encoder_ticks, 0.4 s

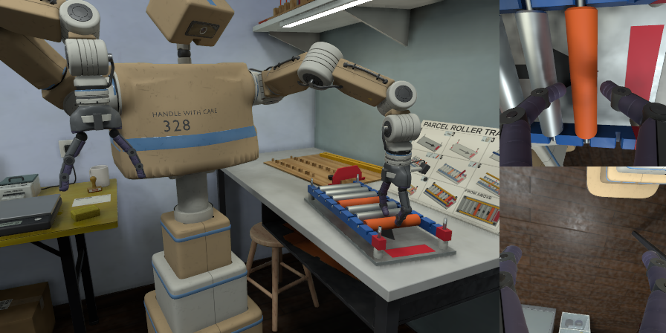R joints 149 43 -122 138 -66 34 91, 270 -277 245, 0 0 -100, 0 100 0, 126, tips 0 -74 146, 0 74 147. L joints 106 -10 130 72 56 31 6, 457 382 76, -9 8 -99, 95 -31 -11, 36, tips 0 27 146, 0 -26 147. Torso joints 491. Base. Camera 1001 -345 428, -85 47 -24, 49 87 -3
3740,2537,658,3624,1293,2432,3084,126,0,-74,146,0,74,147,3251,1936,3522,2871,2681,2396,2120,36,0,27,146,0,-26,147,491,0,0,2048

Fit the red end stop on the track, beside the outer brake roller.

3741,2537,658,3624,1293,2432,3084,126,0,-74,146,0,74,147,3334,1905,3443,3032,2735,2369,2033,24,0,22,146,0,-20,147,491,0,0,2048
